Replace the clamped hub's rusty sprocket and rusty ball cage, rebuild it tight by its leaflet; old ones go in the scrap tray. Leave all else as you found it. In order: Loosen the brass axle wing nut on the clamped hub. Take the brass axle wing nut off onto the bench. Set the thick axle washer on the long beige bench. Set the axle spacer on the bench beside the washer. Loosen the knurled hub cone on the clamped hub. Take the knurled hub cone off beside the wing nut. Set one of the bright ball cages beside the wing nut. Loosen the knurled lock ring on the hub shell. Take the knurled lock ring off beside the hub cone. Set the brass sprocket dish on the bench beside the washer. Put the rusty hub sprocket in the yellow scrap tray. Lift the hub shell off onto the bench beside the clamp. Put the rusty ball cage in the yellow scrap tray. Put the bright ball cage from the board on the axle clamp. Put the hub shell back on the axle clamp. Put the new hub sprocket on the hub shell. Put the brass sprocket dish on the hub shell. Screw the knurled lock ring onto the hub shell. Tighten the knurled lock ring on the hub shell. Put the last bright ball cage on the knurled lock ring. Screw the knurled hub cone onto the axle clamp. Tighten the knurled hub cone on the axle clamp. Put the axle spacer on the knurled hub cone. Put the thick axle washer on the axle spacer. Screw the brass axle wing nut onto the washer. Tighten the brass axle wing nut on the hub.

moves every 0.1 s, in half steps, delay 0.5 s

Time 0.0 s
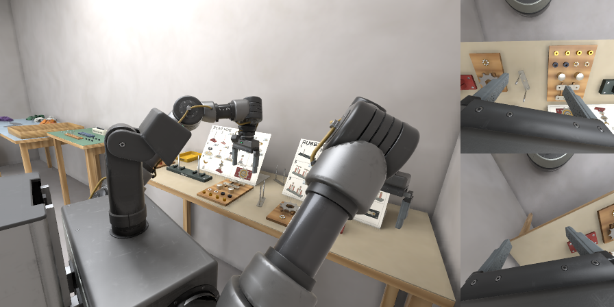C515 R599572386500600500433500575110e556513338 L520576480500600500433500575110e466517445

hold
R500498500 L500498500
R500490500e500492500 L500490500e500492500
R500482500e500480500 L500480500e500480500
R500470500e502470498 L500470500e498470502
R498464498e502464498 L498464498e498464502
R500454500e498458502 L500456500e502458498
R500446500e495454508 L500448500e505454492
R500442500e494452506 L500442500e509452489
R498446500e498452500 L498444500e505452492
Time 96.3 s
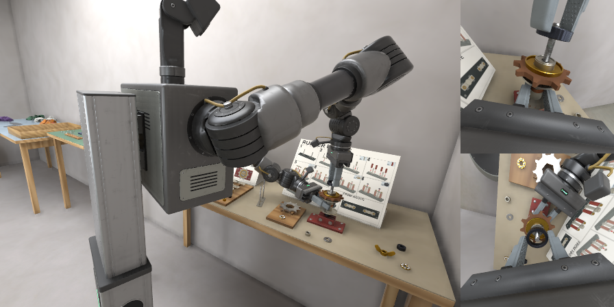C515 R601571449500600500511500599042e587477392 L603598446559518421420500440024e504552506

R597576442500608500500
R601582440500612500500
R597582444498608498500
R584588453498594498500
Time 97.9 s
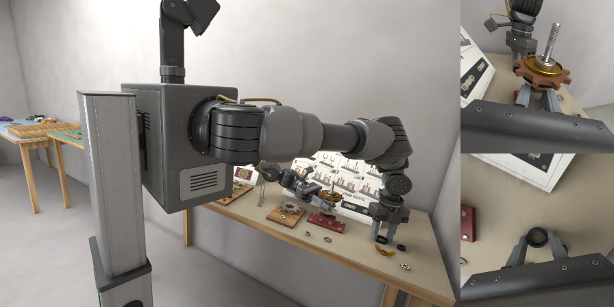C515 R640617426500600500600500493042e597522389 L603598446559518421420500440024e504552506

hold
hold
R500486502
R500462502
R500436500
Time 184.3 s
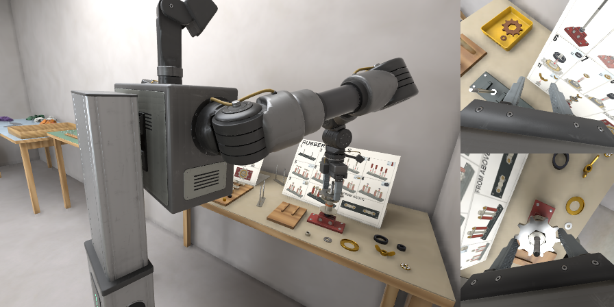C515 R601586449507600500504500400081e594489394 L458581580509579561599500486049e398501549

R500506498
R498506500500500502500
R498504500
hold
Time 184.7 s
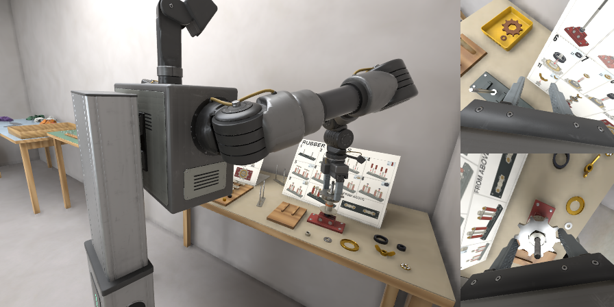C515 R601587449503600500504500400081e595490393 L458581580509579561599500486049e398501549

hold
hold
R500502500500500500511
hold
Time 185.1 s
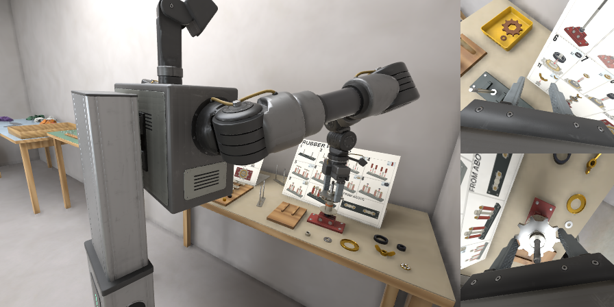C515 R601588449500600500504500400081e595491393 L458581580509579561599500486049e398501549

hold
hold
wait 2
R500486498 L498496498490502501500
R500464498 L498488494471504506500
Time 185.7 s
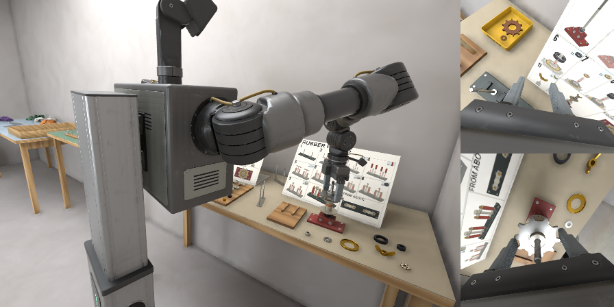C515 R601588449500600500504500400092e595492393 L458581580509579561599500486049e398501549

R498438500 L508482481461508507500
R498422500 L525482464461516507500
R500414494500500500477 L549488444478524504500
R506414480500498500500e484440473 L572496428500532500500
R509442459500494500500 L587506413514536495500e571480512
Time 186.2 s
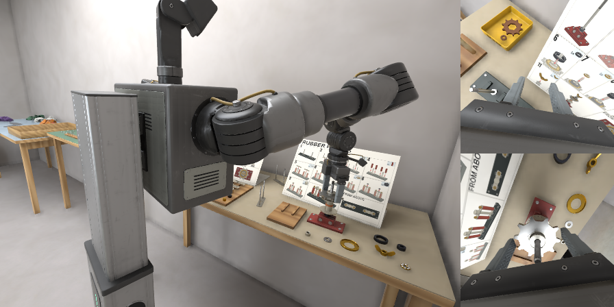C515 R601587449500600500504500400092e595491393 L458581579509580559599500486049e398501549

R516488431500490500500 L596506405521540492500e591480511
R519534411500488502500 L598506404521540490500e606486508
R524560402500488502500 L600508404519540487500e616496503
R523574408500488500500 L602508404519540485500e629498496
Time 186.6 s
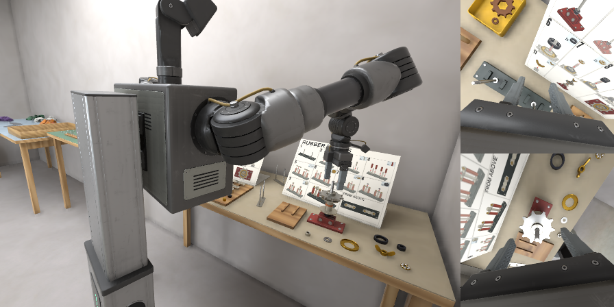C515 R601571448500600500504500400092e593480389 L464578571511592538596500473049e401497549

R519582417500486500500e530564428 L600506404517540485500e639502487
R511588437498486500500e526572448 L598506402517540483500e642508477
R508592454498486500500 L600506400516540481500e645504463
R506594474500488500500e517572487 L598506400514540481500e640502451
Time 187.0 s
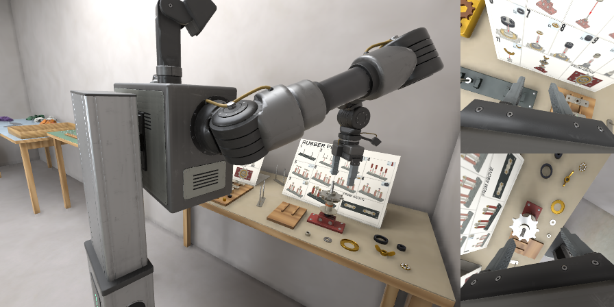C515 R603568436500600500510500400088e595478379 L481579555525586545587500451049e416494551

R503592488500490500500e514572497 L596506403514540481500e620514451
R500582496500492500500 L596506399512540481500
R500566502500492498500 L597506395510540479500
R498542502 L584506408508536481500
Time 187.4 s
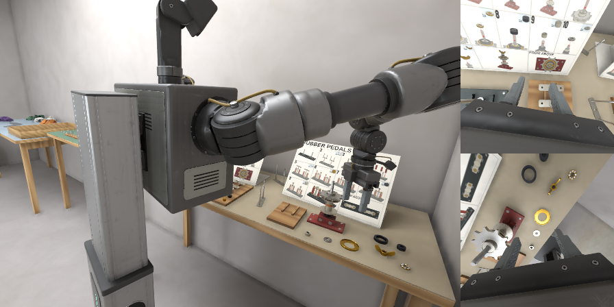C515 R607584420500600500519500402069e600490364 L501580536546576546570500429049e444494549

R498520502 L562504431505528484500
L544500451503520488500
L538498453503518488500
L540498453503518488500
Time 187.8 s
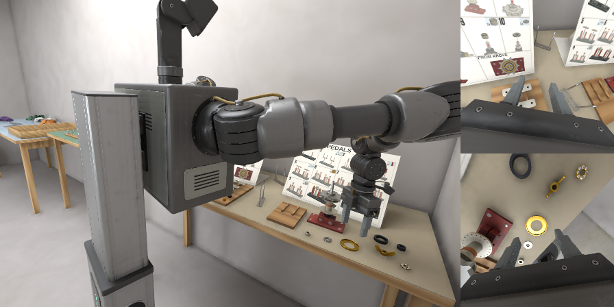C515 R608605416499600500527500404069e603505364 L524582513569564535545500411049e472501539

L542496453503520488500
L544494455503520488500
L544492455503520486500e454622468
L546494454501520486500e473604462
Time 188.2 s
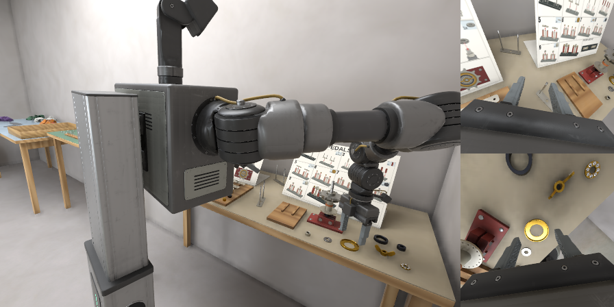C515 R608609417500600500528500404069e604507365 L537583499580555523528500404049e463526544

L559498439501526482500e496590454
L579498418502534478500
L590500403500538474500
R500500500 L593502397498540474500
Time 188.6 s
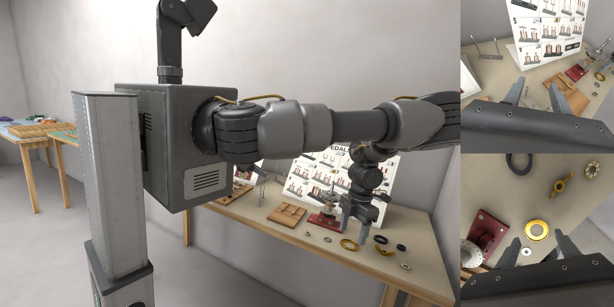C515 R608609416500600500528500404069e604507365 L544584490585550515517500401049e453547543

L591502397496540474500
L586504401496538476500
L575516418496518480500
L559532445497486484500e541556409
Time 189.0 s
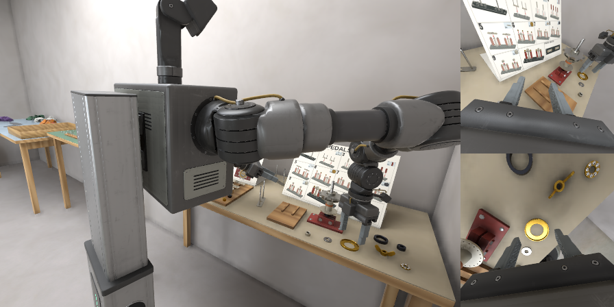C515 R608608416500600500528500404069e604507365 L556584477591541500500500400049e453564534

L536540475499464490500e528562406
L514536497500456494500e517558411
L501526510500466498500
L497516510500482500500
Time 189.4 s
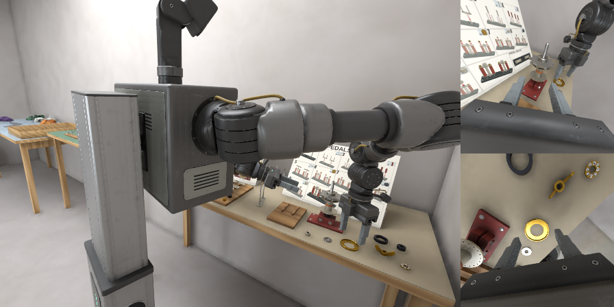C515 R608608416500600500528500404069e604506365 L575585456593525474473500404049e466571523

hold
hold
hold
R500518500
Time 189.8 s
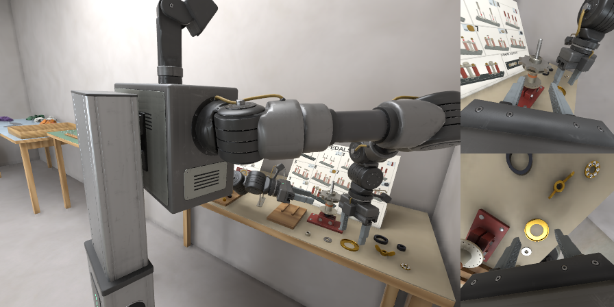C515 R608609416500600500528500404069e604507365 L583592449598517493493500400049e473583502

R500536500
R500546502
R502542502
R500526502
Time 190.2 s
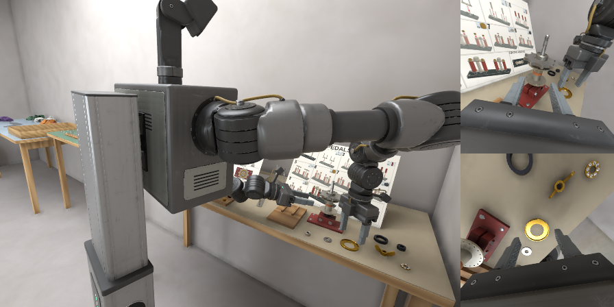C515 R608608417500600500528500404069e604507365 L583593450598517497497500400049e473584502

hold
hold
R500500500500500500477
R500500500
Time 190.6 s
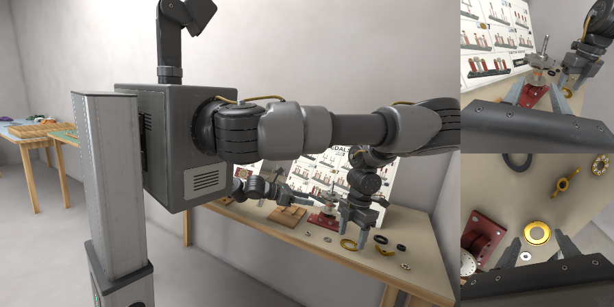C515 R608614417500600500528500404069e604510366 L583593450598517497497500400049e473584502

hold
hold
hold
hold
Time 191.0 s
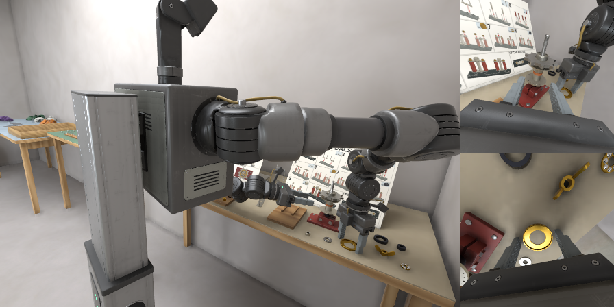C515 R608617417500600500528500404069e604513367 L583593450598517497497500400049e473584502

hold
hold
R500476500
R500450500
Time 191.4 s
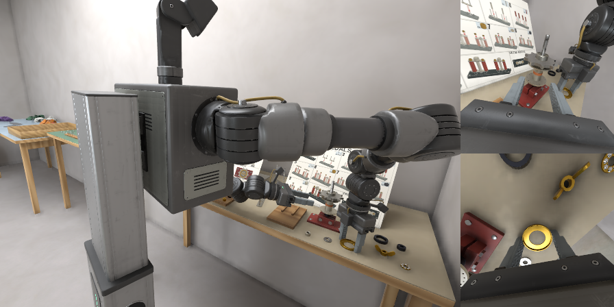C515 R608618417500600500528500404056e604513367 L583593450598517497497500400049e473584502

R500424502502498500500
R498412504500496500500e495442488
R495402516500492500500e492436497
R492398529498484502500e489432513
R488398547498474502500e485434531
R487396563500464500500e480430549 L500498500
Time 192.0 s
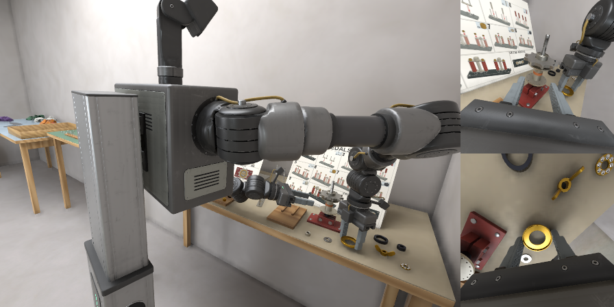C515 R609613417500600500528500404056e604510366 L583593450598517497497500400049e473584502

R484396573500458500500
R482398577500456500500
R482404577500456500500
R482416575500456500500
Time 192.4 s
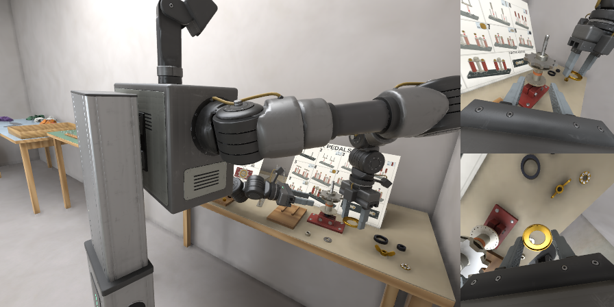C515 R608594420500600500534500406056e602498365 L583593450598517497497500400049e473584502

R485464567500460500500
R485516557500468500500
R493562534500480500500
R499580514
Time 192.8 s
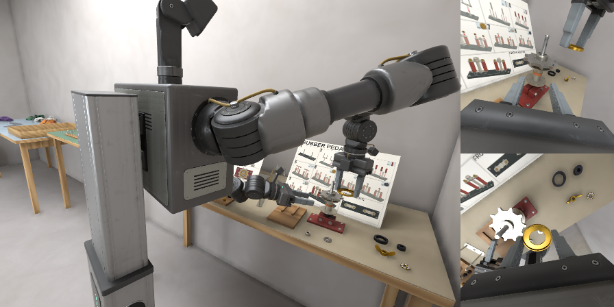C515 R604571435500600500561500421056e596481379 L583593450598517497497500400049e473584501

R502578500
R500560498
R498532498
hold
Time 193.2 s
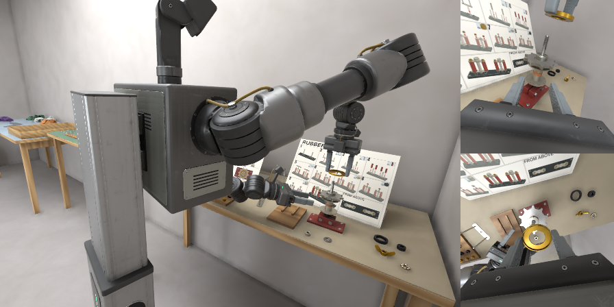C515 R601566448500600500580500439056e593481390 L583593450598517497497500400049e473584502

hold
R500498500
hold
hold
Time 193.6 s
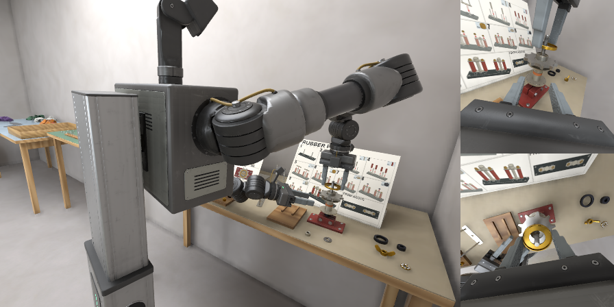C515 R601581449500600500580500441056e595489392 L583593450598517497497500400049e473584502

hold
R498500500502500498500
R500504500509500493500
R500506498515500487500e511498465
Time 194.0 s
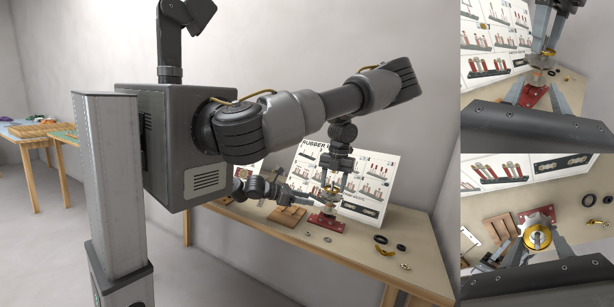C515 R601581448500600500580500441056e595489391 L583593450598517497497500400049e473584502

R500508498519500487500
R500506498513500491500
R500506500506500496500
hold
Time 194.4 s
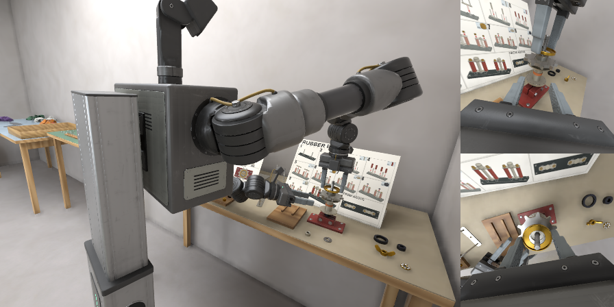C515 R601581449502600502580500441056e596489390 L583593450598517497497500400049e473584502

hold
R502500502
R502500502
R502500502498500502500
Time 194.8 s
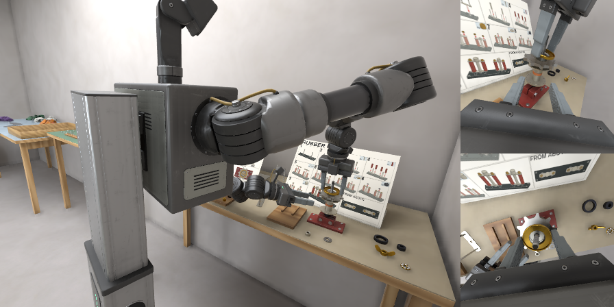C515 R601583448508599511580500441056e598489384 L583593449598517497497500400049e473584501

R502502502496500504500
R502504502492500505500
R500504500487500509500
R498506500485500509500
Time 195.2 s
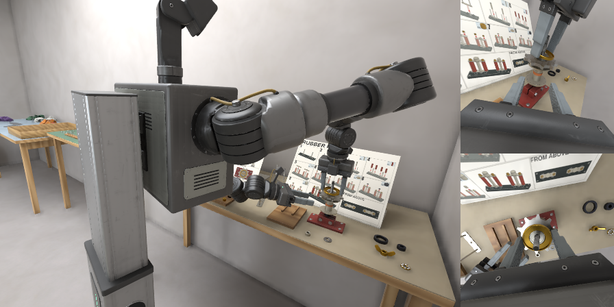C515 R601583449508599511580500441056e598490384 L583593450598517497497500400049e473584501

R498508500487500509500
R498512500
R500510498
R500506498
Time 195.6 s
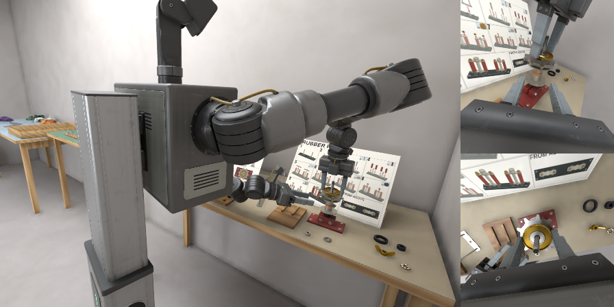C515 R601584449505600507580500441056e597490387 L583593450598517497497500400049e473584501

hold
hold
R500500502500500500511
hold
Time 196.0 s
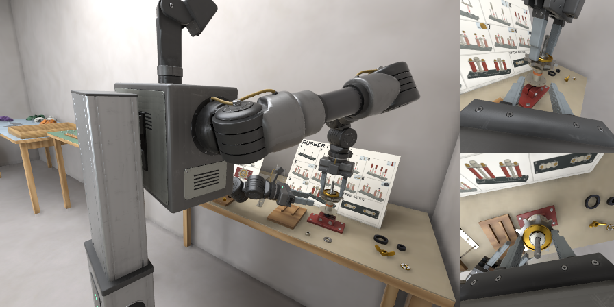C515 R601586449500600500581500441056e596491392 L583593450598517497497500400049e473584501

hold
hold
hold
R498486500
R498462500
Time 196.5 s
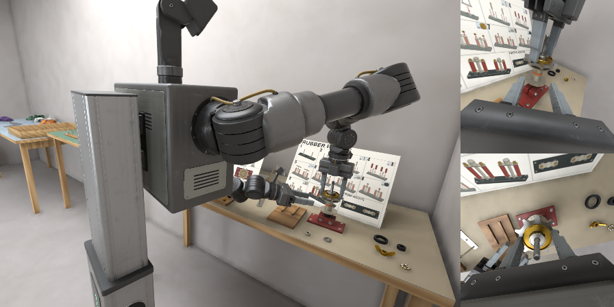C515 R601586449500600500581500441057e596492393 L583593450598517497497500400049e473584501

R502436498
R504420496500500500487
R523426486500494500500
R549446470500486500500e494462473
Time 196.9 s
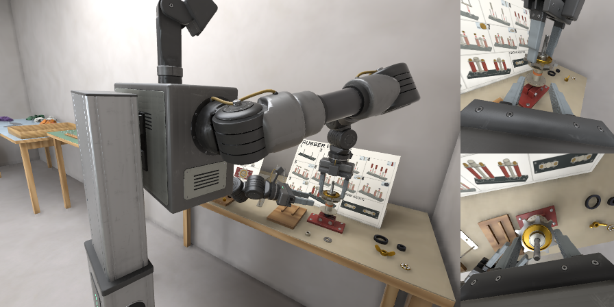C515 R601586449500600500581500441067e596492393 L583593450598517497497500400049e473584501

R576482454498480500500e502484470
R591516445500476500500e510506471
R597538440500474500500e518530473
R599544440500474500500e522544476
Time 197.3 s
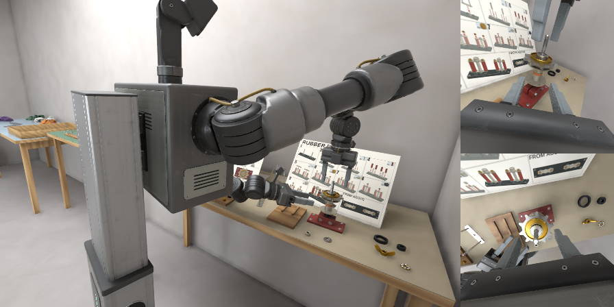C515 R602573448500600500581500441067e594485391 L583593450598517497497500400049e473584501

R595552443500472500500e521554484
R584562449500470498500e521562492
R565576459500470498500e518570497
R544584473500474498500e516574501
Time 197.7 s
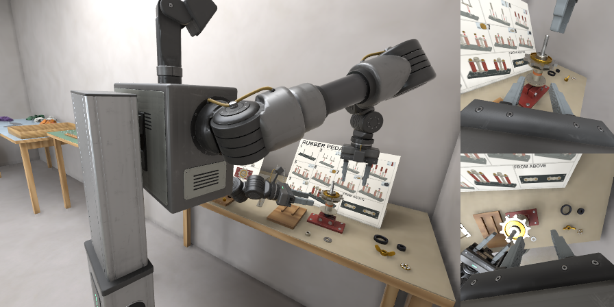C515 R617571439500600500588500453054e595481385 L583593450598517497497500400049e473584501

R525592484500476498500e511576507
R511592493500478498500e507568507
R502580498500482500500
R500562502500486500500
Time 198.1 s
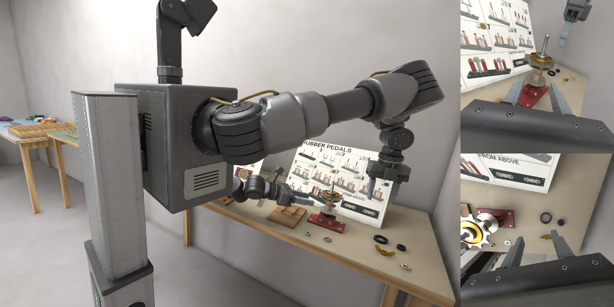C515 R636582428499600500596501472054e599492382 L583593450598517497497500400049e473584502

R498540502500492498500
R498518500500496498500
hold
hold
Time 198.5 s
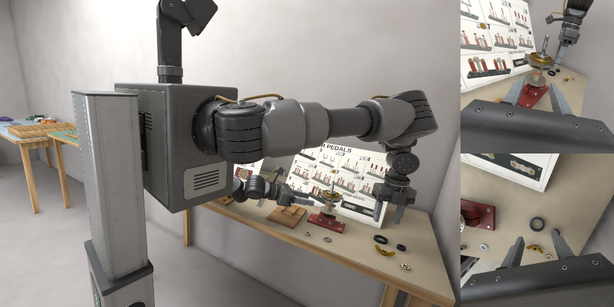C515 R640602425499600500599501489054e601509383 L583593450598517497497500400049e473583501

hold
hold
hold
R500518502
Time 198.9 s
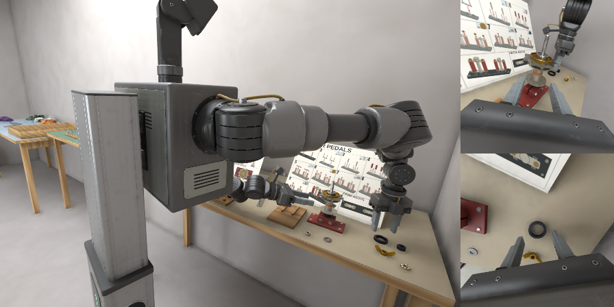C515 R640608425500600500600500493054e601512384 L583593450598517497497500400049e473583501

R500536502
R500546502
R502540502
R500526502
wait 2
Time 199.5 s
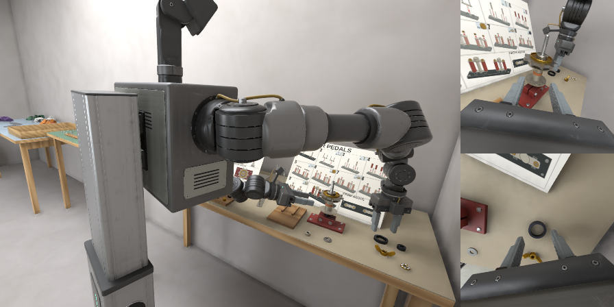C515 R640608425500600500600500493054e601513384 L583593450598517497497500400049e473583501

R500498500500500500477
hold
hold
hold
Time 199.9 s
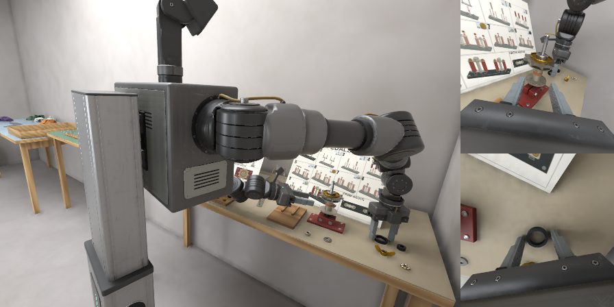C515 R640617426500600500600500493054e601519387 L583593450598517497497500400049e473583501

hold
hold
hold
hold
